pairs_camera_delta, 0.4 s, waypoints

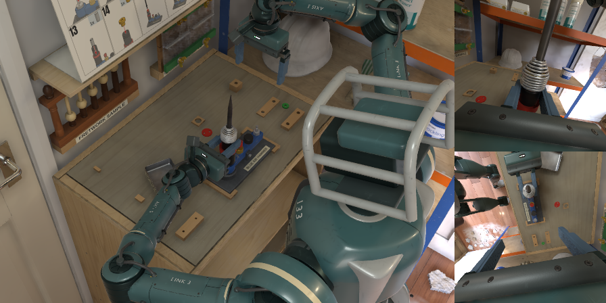R 78 -200 1326, -3 65 76, -80 -47 37, 110. L 7 -29 1436, 61 -53 59, 79 49 -38, 34. Base. Camera 2101, 4 -65 -76

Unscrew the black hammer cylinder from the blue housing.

R: position x=+0 y=-1 z=+1 | L: position x=-3 y=-3 z=+1 rotation rx=+1.0 ry=-24.4 rz=-28.3 grip=-8 | base forward=+0 left=+0 turn_left=+0.0
